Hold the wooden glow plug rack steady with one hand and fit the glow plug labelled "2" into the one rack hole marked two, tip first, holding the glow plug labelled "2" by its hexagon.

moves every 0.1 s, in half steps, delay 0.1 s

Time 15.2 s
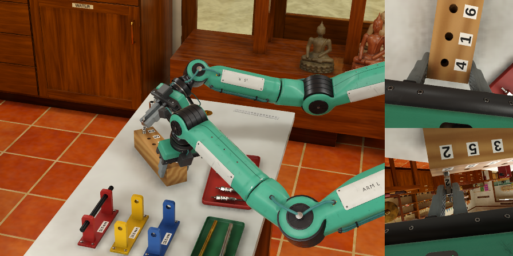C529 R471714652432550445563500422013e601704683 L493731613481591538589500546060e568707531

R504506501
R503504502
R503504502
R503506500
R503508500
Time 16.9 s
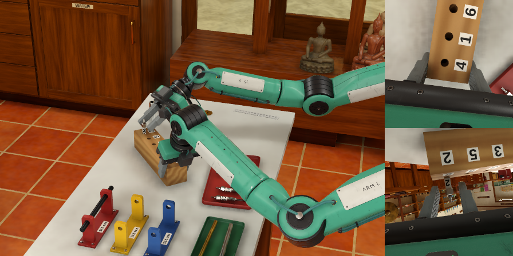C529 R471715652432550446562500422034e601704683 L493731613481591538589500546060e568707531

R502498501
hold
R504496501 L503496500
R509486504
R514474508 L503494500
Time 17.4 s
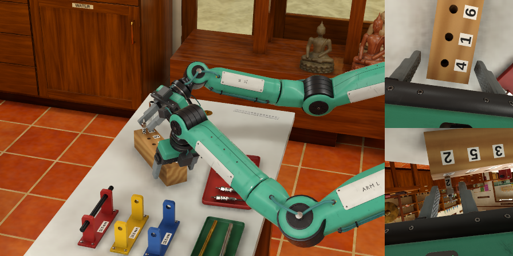C529 R471715652432550446563500422034e601704683 L493730613481591538589500546093e568707531

R521456515 L504484501
R528440520 L506470499
R535424527 L511446495
R538418529 L517426493
R535426527 L531422488
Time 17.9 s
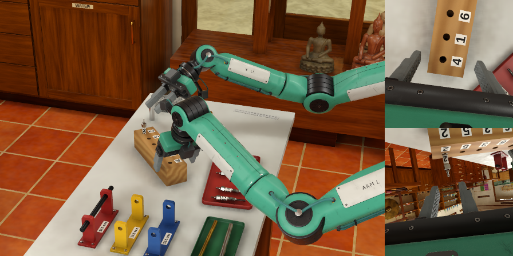C529 R478701657432550446562500422034e604705689 L494722612481591538589500546093e567705530

R529438521 L542432483
R521458512 L543446481
R514472508 L536458484
R508486506 L526470491
L515478496
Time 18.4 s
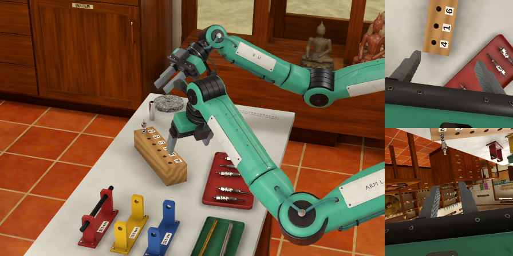C529 R483689661432550446562499422034e605704696 L503708609481591538589500546093e566700524

L508488499
L504494498e500504507
hold
hold
hold
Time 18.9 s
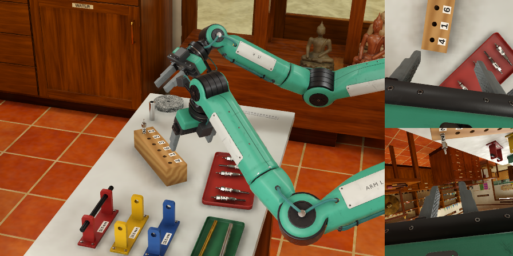C529 R483689662432550446562499422034e605703696 L504706608481591538589500546093e566700524

hold
hold
hold
hold
hold
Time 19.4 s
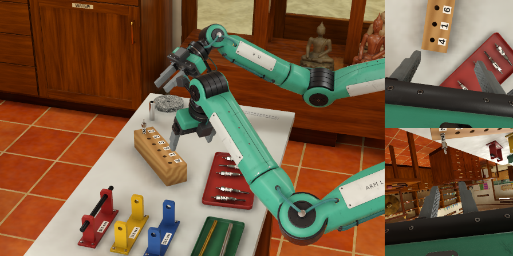C529 R483689662432550446562499422034e605703696 L504706608481591538589500546093e566700524

hold
hold
hold
hold
hold
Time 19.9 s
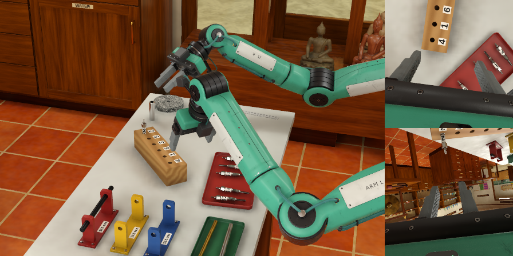C529 R483689662432550446562499422034e605703696 L504706608481591538589500546093e566700524

done
